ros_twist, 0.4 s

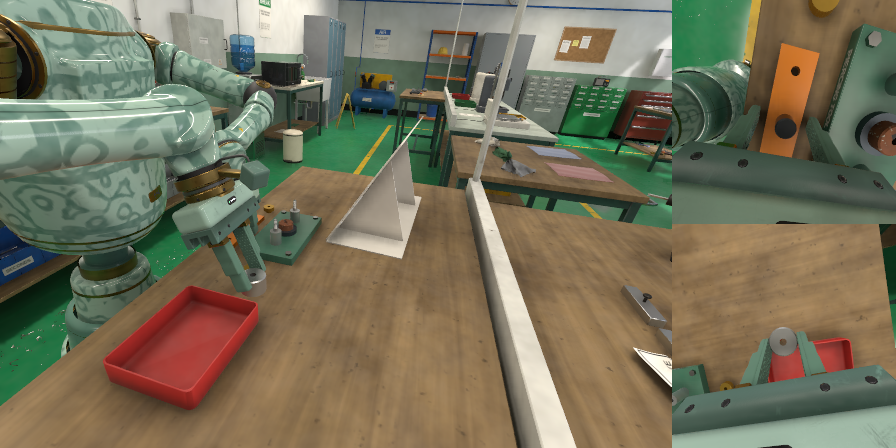R 435 -353 142, 36 -12 -92, -28 -96 1, 34. L 337 19 18, 7 23 -97, 96 -30 -1, 62. Base. Camera 523 -742 425, 6 89 -46, 100 -4 6

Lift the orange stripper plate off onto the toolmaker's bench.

right_twist: {linear: {x: 0.000, y: 0.000, z: 0.000}, angular: {x: 0.00, y: 0.00, z: 0.00}}
right_gripper: {position: 0.000}
left_twist: {linear: {x: 0.009, y: -0.002, z: 0.086}, angular: {x: -0.03, y: 0.01, z: -0.30}}
left_gripper: {position: 0.062}
cmd_vel: {linear: {x: 0.000, y: 0.000}, angular: {z: 0.000}}
